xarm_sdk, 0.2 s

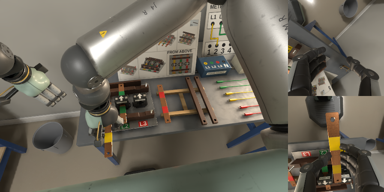R 329 90 108, -1 6 -100, 0 100 6, 20, tips 0 -20 144, 23 18 146, 0 17 147, -23 17 147. L 477 280 174, 33 4 -94, 72 63 28, 54, tips 0 37 145, 23 -35 147, 0 -35 147, -23 -35 147. Base. Head -9 56. Camera 125 -8 592, 55 -9 -83, -16 -99 0
right.set_servo_cartesian([328.9, 89.5, 108.0, 176.6, -0.3, -179.9])
right.set_gripper_position(132)
right.move_thumb(0.0, -20.0, 144.3)
right.move_index(23.0, 17.5, 146.3)
right.move_middle(0.0, 17.3, 146.5)
right.move_ring(-23.0, 17.1, 147.0)
left.set_servo_cartesian([477.0, 280.1, 173.9, 163.5, 10.3, 128.2])
left.set_gripper_position(362)
left.move_thumb(0.0, 36.7, 145.0)
left.move_index(23.0, -34.7, 146.7)
left.move_middle(0.0, -34.7, 146.7)
left.move_ring(-23.0, -34.7, 146.7)
base.move(0.0, 0.0, 0.0)
head.move(-8.9, 55.9)

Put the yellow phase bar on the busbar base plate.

right.set_servo_cartesian([328.6, 114.1, 79.1, 176.3, -0.2, -179.9])
right.set_gripper_position(32)
right.move_thumb(0.0, -2.8, 137.0)
right.move_index(23.0, 8.5, 143.3)
right.move_middle(0.0, 8.9, 143.7)
right.move_ring(-23.0, 7.1, 143.7)
left.set_servo_cartesian([477.1, 279.5, 174.0, 163.5, 10.3, 128.2])
left.set_gripper_position(367)
left.move_thumb(0.0, 36.6, 145.1)
left.move_index(23.0, -35.1, 146.3)
left.move_middle(0.0, -35.1, 146.3)
left.move_ring(-23.0, -35.1, 146.3)
head.move(-8.8, 55.9)
